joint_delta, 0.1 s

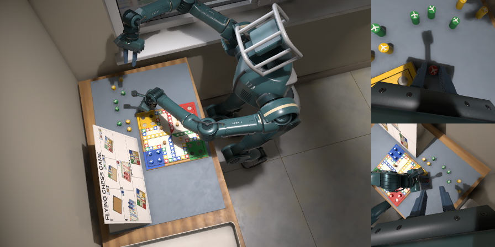R joints 121 40 -100 66 -62 84 -22, 587 -231 302, 29 34 -89, 76 -65 0, 30. L joints 88 -6 -97 54 -99 56 23, 593 -144 32, 36 -33 -87, -67 -75 0, 29. Torso joints 247. Base. Camera 589 673 1576, -11 -38 -92, -95 31 -2

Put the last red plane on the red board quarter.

L500500500500500500500474 B500500500
